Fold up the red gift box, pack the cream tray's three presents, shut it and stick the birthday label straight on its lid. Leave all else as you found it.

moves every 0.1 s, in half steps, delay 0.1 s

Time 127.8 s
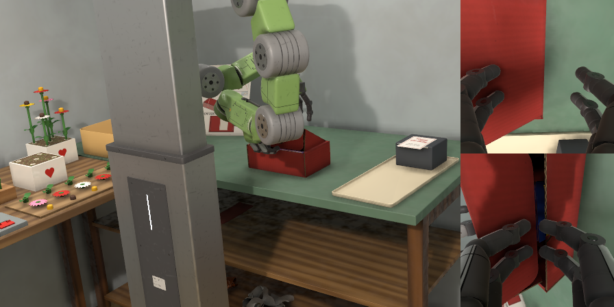C517 R521636701549567556456575450009t519485646i518510644m482510644r482486646e521592595 L542625726504600503567495574089t518553647i518448647m482449647r482553647e473578690

Ri500509503m500510503r500493502 Lm500497500
Ri500509503m500511504 Li500495500
Rt500498501i500501501m500505502r500493502 Lm500497500
Ri500498500m500499500r500492502 Li500495500m500497500
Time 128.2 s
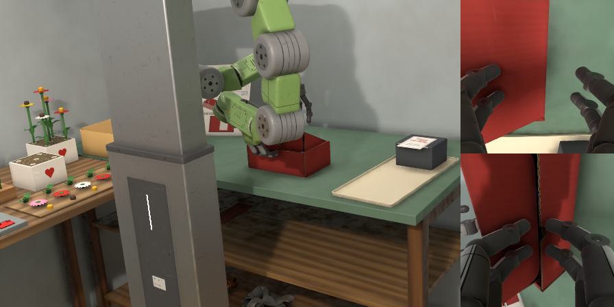C517 R521637700549567556456574450018t518485647i518518647m482519648r482486646e521592595 L542626725504600503567495574089t518553647i518448646m482449647r482553647e472579689

R500496500499502502500t500498501m500497499 L497508498m500496500
R491486482491508510500i500498499m500497499r500491501 L491510492502498501500i500495500
R485472461484514523500t500496500i500501499m500500499r500489501 L486516488502496501500
R500466454480516530500t500495500i500505500m500504500r500486501 L487520487i500494500
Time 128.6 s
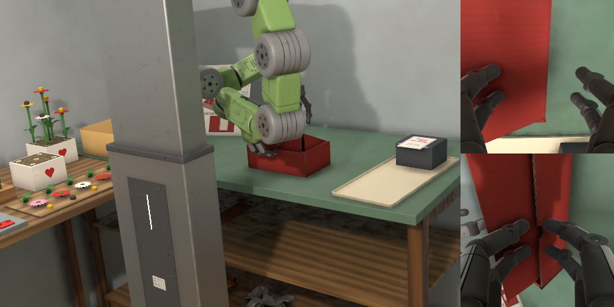C517 R519635697547572551450570449017t518483647i518516647m482517647r482482647e521591595 L541627725503600503566496575090t518553647i518447647m482448647r482553647e472579689

R521466451478516529500t500499499i500502500m500502500r500496500 L489522488m500496500
R546466454480516530500t500495499i500507500m500506500r500498499 L491524492
R566464456480516530500t500498500i500503500m500503500r500503499 L493526496i500498500
R575464457478516529500t500492500i500508500m500508500r500497499 L495526497i500499500m500499500
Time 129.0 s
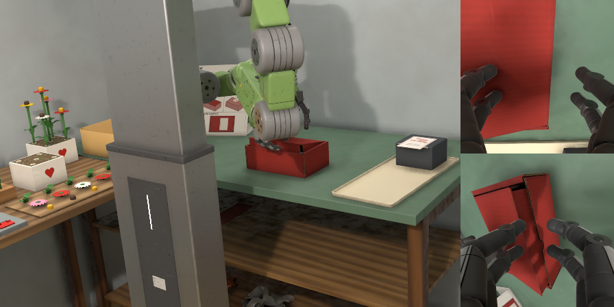C517 R526629686534588534430548447026t518479646i518521647m482521647r482474647e519588591 L540632723503600504565495575093t518553647i518444647m482445647r482553647e470582687

R578464456478516529500t500498500i500503500m500503500r500499500 L497524498
R580464457478518529500t500493500i500508500m500508500r500494500 L498516499i500501500
R582468461480516525500t500490500i500511500m500511500r500490500 L497500501501500498500
R595478487488504514500t500485500i500515500m500515500r500485500 L492470504502496497500i500502500m500500499
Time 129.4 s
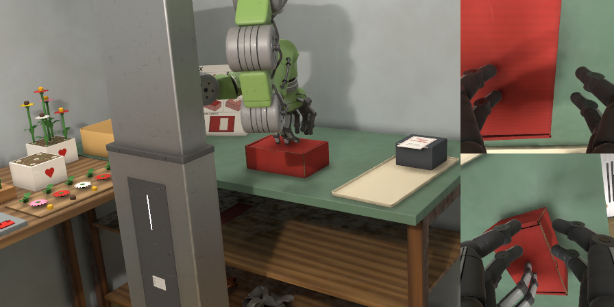C517 R543621676515597517416522451039t518473647i518527647m482527647r482472647e511585594 L539636722503600503565496576093t518553647i518444647m482445647r482553647e469583687

R610490516494492501500r500489500 L484440509504492493500i500503500m500502500
R617496526498488496500 L467440521504490493500
R619498527499488494500 L449458533503490495500
R619496525499486494500 L430474547505492496500
